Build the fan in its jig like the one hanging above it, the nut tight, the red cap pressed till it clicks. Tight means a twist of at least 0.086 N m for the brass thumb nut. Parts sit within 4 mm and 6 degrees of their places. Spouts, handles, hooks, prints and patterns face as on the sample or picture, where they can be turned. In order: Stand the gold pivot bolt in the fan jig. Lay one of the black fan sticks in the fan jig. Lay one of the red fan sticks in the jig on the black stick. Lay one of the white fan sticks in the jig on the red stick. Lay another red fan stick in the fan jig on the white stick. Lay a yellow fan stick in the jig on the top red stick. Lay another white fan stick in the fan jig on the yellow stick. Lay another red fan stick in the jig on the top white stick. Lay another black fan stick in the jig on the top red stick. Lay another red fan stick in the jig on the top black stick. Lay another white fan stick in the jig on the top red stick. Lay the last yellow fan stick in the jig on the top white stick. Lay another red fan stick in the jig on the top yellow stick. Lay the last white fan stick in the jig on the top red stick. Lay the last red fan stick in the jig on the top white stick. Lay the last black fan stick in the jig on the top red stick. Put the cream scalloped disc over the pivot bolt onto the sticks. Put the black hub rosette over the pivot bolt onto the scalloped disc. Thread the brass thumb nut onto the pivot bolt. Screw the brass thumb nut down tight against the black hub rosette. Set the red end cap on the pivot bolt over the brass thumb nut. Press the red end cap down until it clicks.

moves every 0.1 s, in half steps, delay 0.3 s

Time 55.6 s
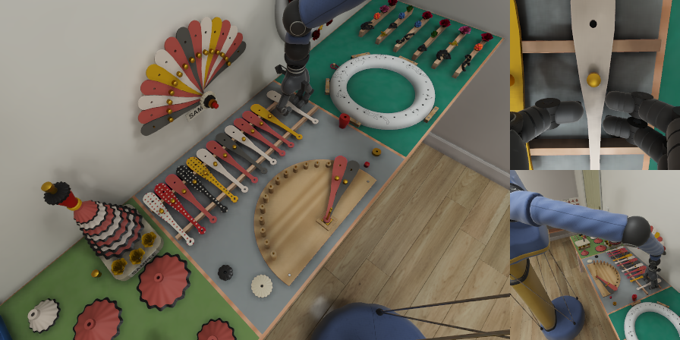C559 R519703434499600500575500567021t500476659i515520660m485519660e597545402

Ri500500499m500495500
Rt500502498i500498498m500500499
Rt500504498i500497499m500500499
hold
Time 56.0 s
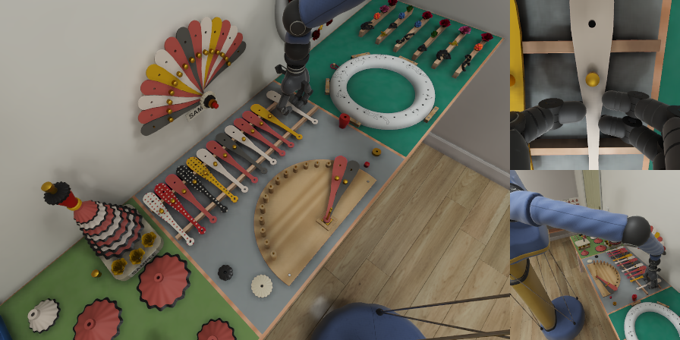C559 R519703434499600500575500567015t500478659i515517661m485515660e597545402

hold
hold
R503486494i500497499
R506472492
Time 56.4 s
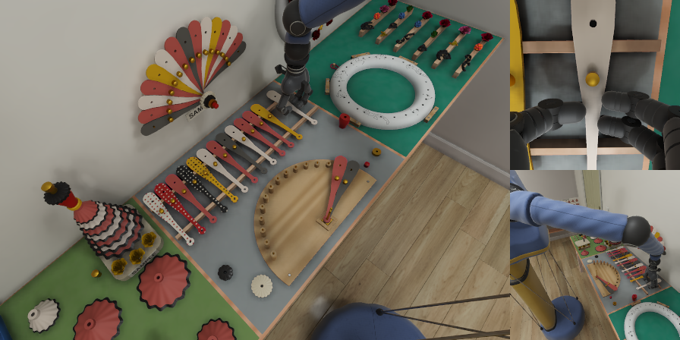C559 R519703434499600500575500567014t500479658i515516660m485514660e597545402

R511448483500504500500
R519430473500510500500
R521414462500520500500
R522410451500528500500
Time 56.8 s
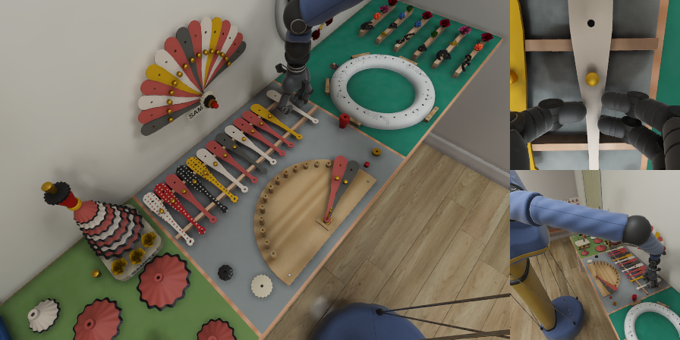C559 R519701434499600500575500567013t500479658i515516660m485514660e599544403

R522426431499532499500
R520448412499534499500
R518472398499534499500
R515488393499534499500e520506500
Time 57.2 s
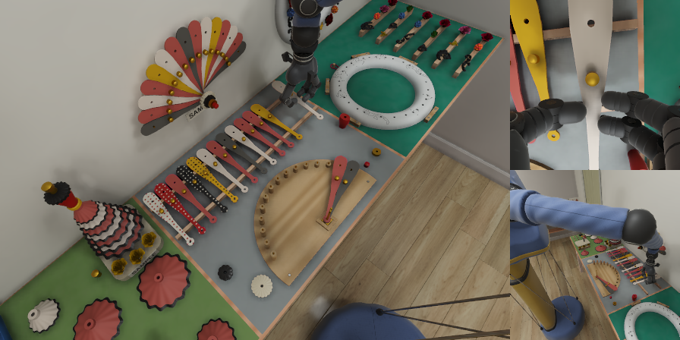C559 R523685427499600501583500556013t500479658i515516660m485514660e611534406

R515498390497532500500
R516498391497532500500
R518500390499532499500
R516500391499532499500
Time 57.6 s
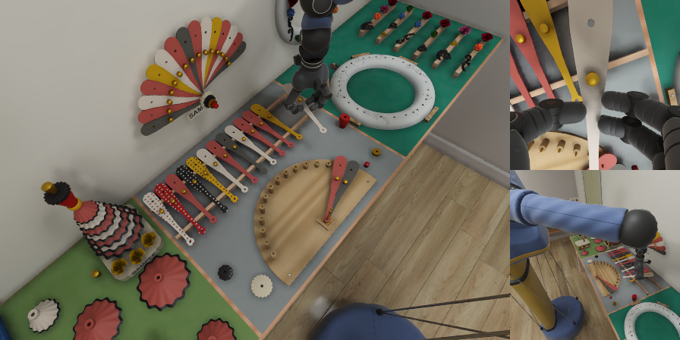C559 R527678407500600501594500535013t500479658i515516660m485514660e619533406

R513498391497532500500e497520497
R515498393497532500500e494518497
R516498391499532499500t500502500i500496498m500498499e489520497
R516498391500530500500e484524496
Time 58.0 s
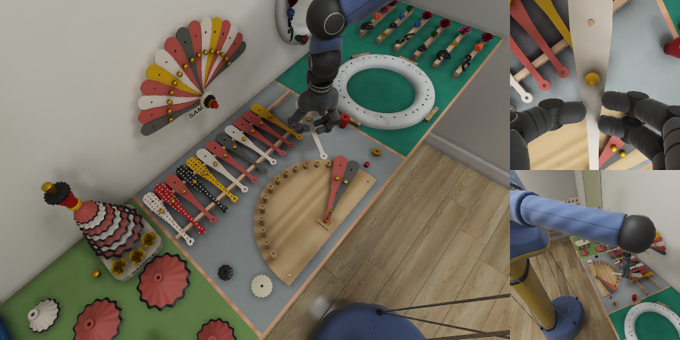C559 R530678385500600501599500512013t500479658i515516660m485514660e621536406

R515500401500528500500
R515504412499522499500
R510504439499514499500
R507504462499508499500
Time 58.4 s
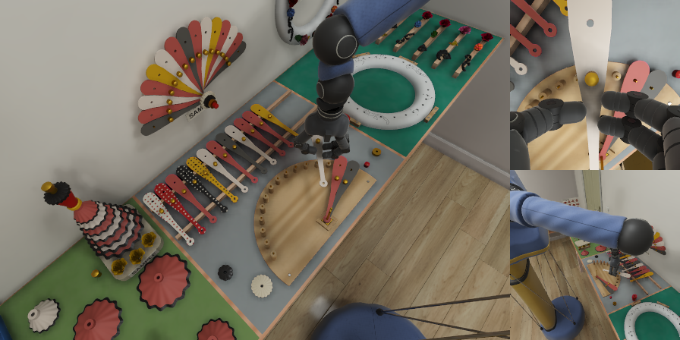C559 R533678363500600501599500489013t500479659i515515660m485514660e618540405

R503502480
hold
hold
hold
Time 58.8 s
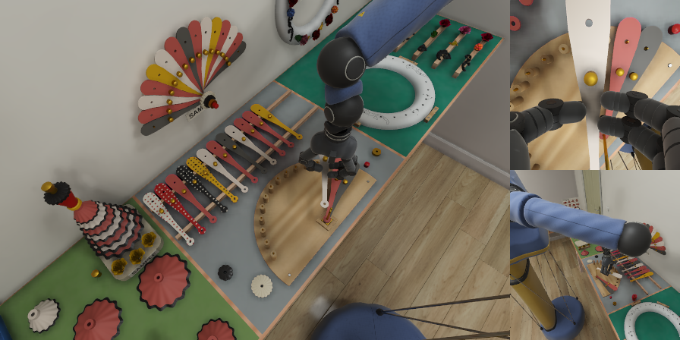C559 R536679350501600500597499477013t500479659i515515660m485514660e615544404

R516496493
R528496492
R527496493
R514498497
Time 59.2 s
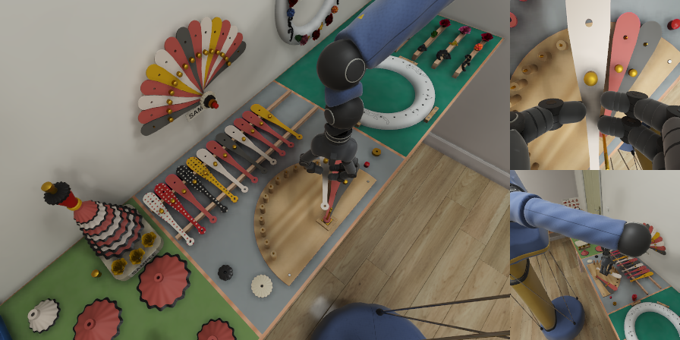C559 R536679349501600500597499477013t500479659i515515660m485514660e614545404

R504506496
R500512497
R500510497
R500502497
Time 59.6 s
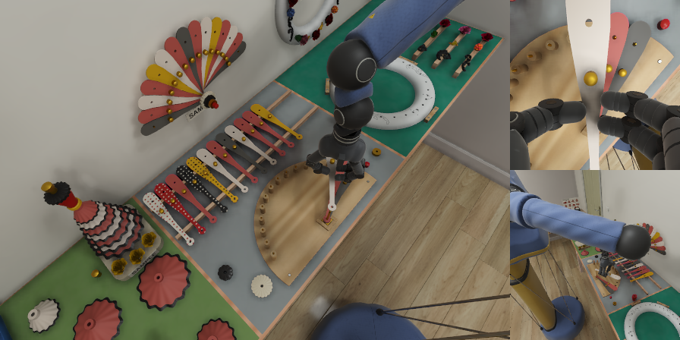C559 R540679348501600500597499477013t500479659i515515660m485514660e618545404

hold
hold
R500514497
R499530499
R500534497e500516497
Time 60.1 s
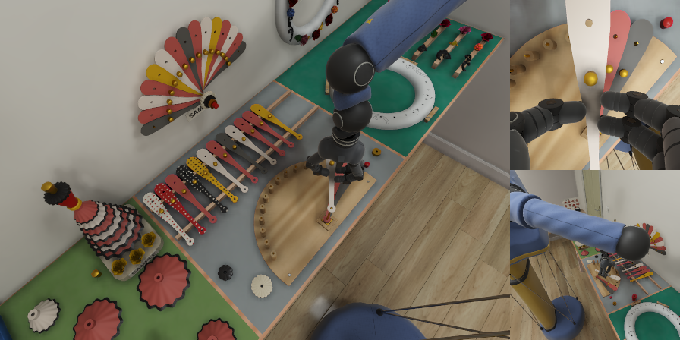C559 R540681348501600500597499477013t500479659i515515660m485514660e618546404

R500524497
R500512497501500501500
hold
Rm500499500
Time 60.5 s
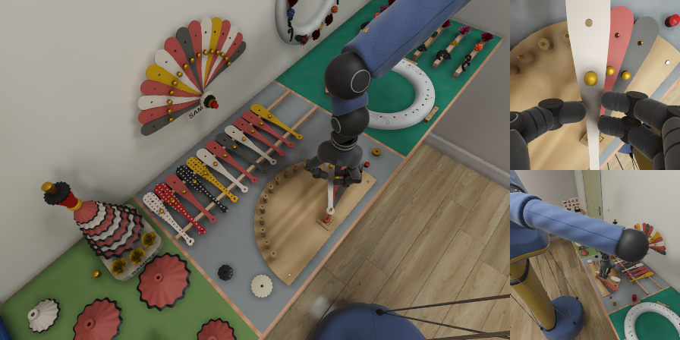C559 R540687348501600499597499477013t500479659i515515660m485514660e617549403

hold
R499500499
R500508497
R500518497500502500500
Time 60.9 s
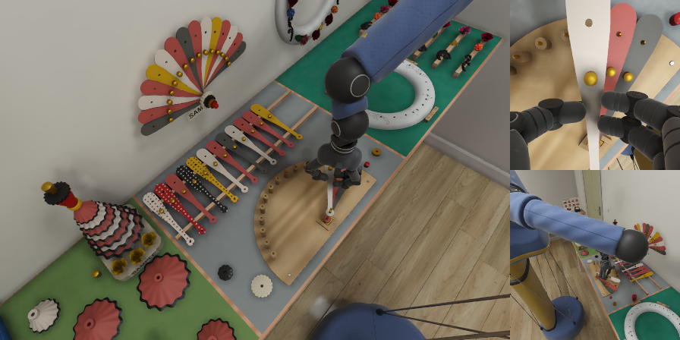C559 R540689348500600500597500477013t500479659i515515660m485514660e617550403

R503532497
R503544497499502501500
R503540497499502501500
R501528499
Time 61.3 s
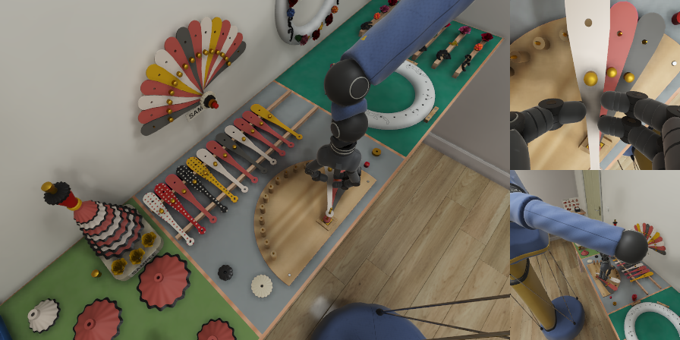C559 R540691348501600500597499476013t500479659i515515660m485514660e617551403

R499518499
R500512497500500500500
R500506497
hold
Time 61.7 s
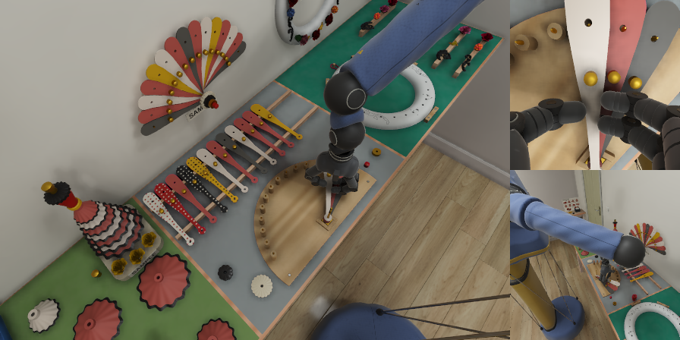C559 R541699348500600499597500475013t500479659i515515660m485514660e617556402

hold
hold
Rt500501499i500499499
Rt500501500i500500501m500499500
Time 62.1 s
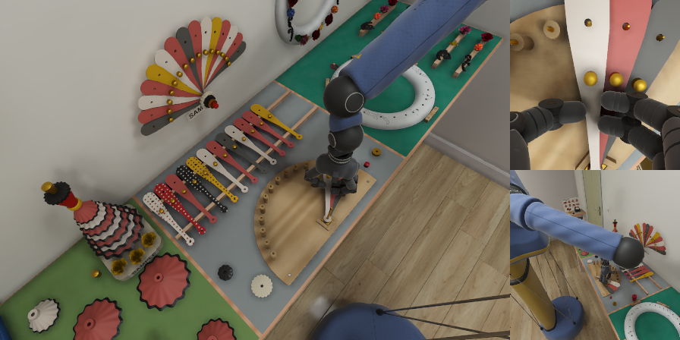C559 R541701348500600499597499475013t500479659i515515660m485514660e617557401

Rt500498500i500502500m500502500
Rt500497500i500503500m500503500
Rt500495500i500505500m500505500
Rt500492500i500509500m500511500
Rt500490501i500513500m500514500
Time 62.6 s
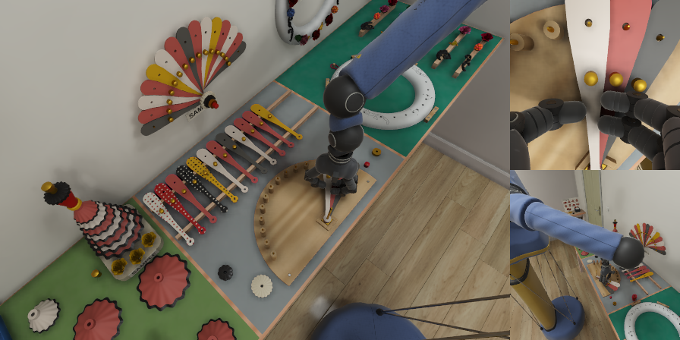C559 R541701348500600499597500475014t500479659i515515660m485514660e617557401

Rt500493500
Rt500497500
Rt500500499
R500490497
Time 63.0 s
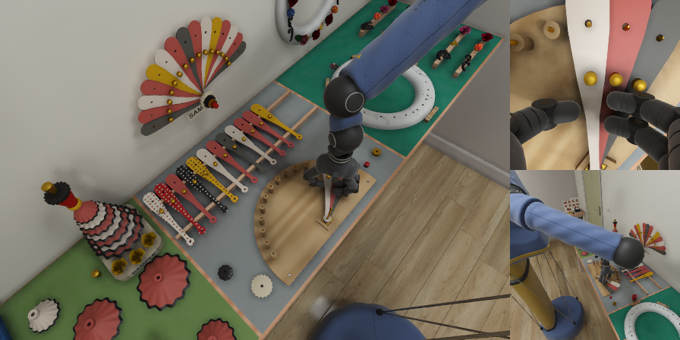C559 R541701348500600499597500475031t500471659i515524660m485524660e617557401

R500480497
R494462503500494500500e501474507
R484444510500484500500e496462510
R472438525500474500500e491454511
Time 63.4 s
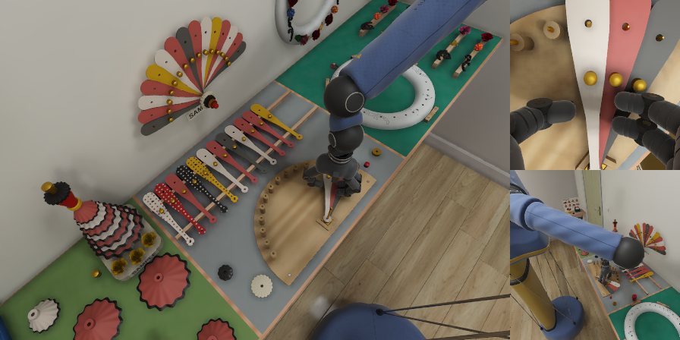C559 R541701348500600499597499475040t500468659i515530660m485530660e617557401

R463446539501468499500e487458510
R453460558501464499500e482464507
R447478572500462500500e476468504
R443490582500460500500
